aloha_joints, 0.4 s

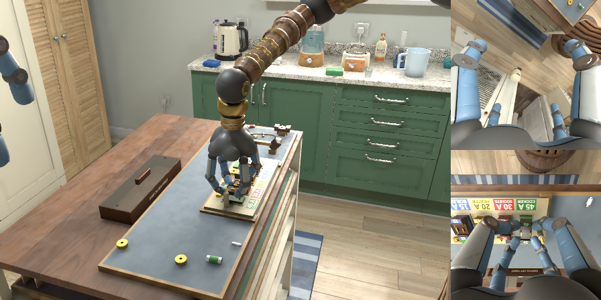R joints 37 71 -117 112 61 -74 30, 519 -77 79, 0 0 -100, 58 81 0, 36, tips 0 -29 178, 29 1 178, 1 27 178, -29 -1 178. L joints -19 101 81 112 -104 -94 -5, 522 553 510, 0 0 -100, 0 -100 0, 195, tips 0 110 179, 110 0 179, 0 -110 179, -110 0 179. Torso joints 565. Base. Camera 92 719 664, 44 -77 -46, -87 -48 -2
[-0.325, 1.768, 1.415, 1.952, -1.810, -1.639, -0.080, 1.00, 0.000, 0.110, 0.179, 0.110, 0.000, 0.179, 0.000, -0.110, 0.179, -0.110, 0.000, 0.179, 0.640, 1.242, -2.050, 1.951, 1.062, -1.283, 0.518, 0.19, 0.000, -0.029, 0.178, 0.029, 0.001, 0.178, 0.001, 0.027, 0.178, -0.029, -0.001, 0.178, 0.565, 0.000, 0.000, 0.000]

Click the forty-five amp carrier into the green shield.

[-0.325, 1.768, 1.415, 1.952, -1.810, -1.639, -0.079, 1.00, 0.000, 0.110, 0.179, 0.110, 0.000, 0.179, 0.000, -0.110, 0.179, -0.110, 0.000, 0.179, 0.638, 1.229, -2.060, 1.935, 1.050, -1.273, 0.513, 0.05, 0.000, -0.003, 0.164, -0.007, -0.001, 0.156, -0.001, -0.008, 0.156, 0.006, 0.002, 0.156, 0.565, 0.000, 0.000, 0.000]
